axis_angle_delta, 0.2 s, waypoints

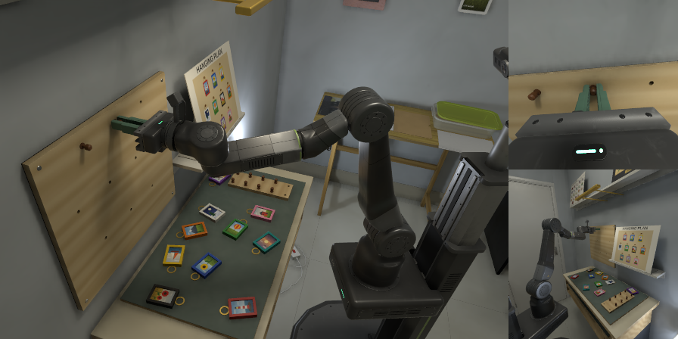R 797 -23 525, 92 -38 0, -38 -92 0, 12. Base. Camera 573 741 953, -10 -80 -59, -100 8 6

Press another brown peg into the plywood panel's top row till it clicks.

position: -0.2 0.0 0.0; rotation: -0.14 0.99 0.06 0.1; gripper: 2.9
base: 0.0 0.0 0.0
